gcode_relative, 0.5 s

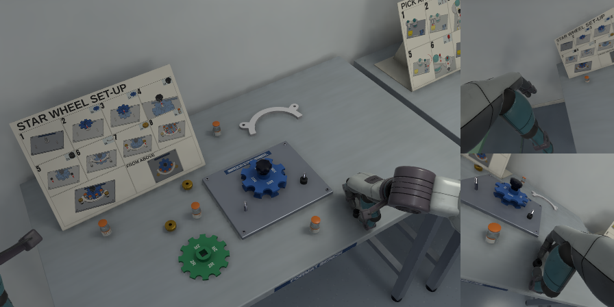R 505 -573 1, -1 0 -100, 86 -51 -1, 13, tips 24 34 134, 26 81 135, 9 54 93. L 777 144 315, 0 1 -100, -100 -1 0, 119, tips 22 14 152, 30 -130 154, 6 -130 154. Camera 267 107 946, 49 -49 -72, -75 -66 -6

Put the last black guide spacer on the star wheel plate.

T1 G91 G1 X0.0 Y-0.2 Z-2.8 A0.0 B0.0 C0.0 S7.7
T1 M100 (thumb) 0.1 -2.1 -0.1
T1 M100 (index) 0.1 -0.7 0.6
T2 G91 G1 X0.0 Y0.1 Z0.0
